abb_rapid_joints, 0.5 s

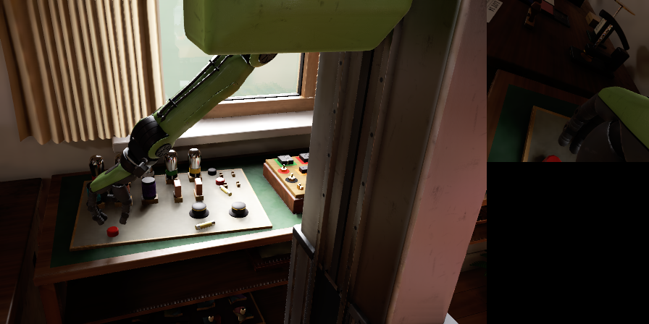R joints -39 41 90 -21 58, 233 -438 53, -1 1 -100, 91 -40 -1, 32, tips 15 23 124, 24 70 125, 6 70 125, -10 40 67. Torso joints 902. Base. Camera 207 393 569, -29 -86 -43, -95 30 3
MoveAbsJ [-39.4,40.6,89.8,-21.3,58.2], vmax, fine, tool0;
g_MoveTo 31.7;
Set_thumb [14.8,23.3,124.4];
Set_index [23.5,70.0,125.4];
Set_middle [6.0,70.0,125.3];
Set_ring [-9.9,40.3,66.5];
Set_torso [902.3];
Set_base [0.0,0.0,0.0];

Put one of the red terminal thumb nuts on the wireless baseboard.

MoveAbsJ [-34.8,35.9,82.3,-17.5,53.0], vmax, fine, tool0;
g_MoveTo 20.7;
Set_thumb [14.9,28.7,124.4];
Set_index [23.6,63.4,125.6];
Set_middle [6.0,63.3,125.4];
Set_ring [-9.9,40.3,65.5];
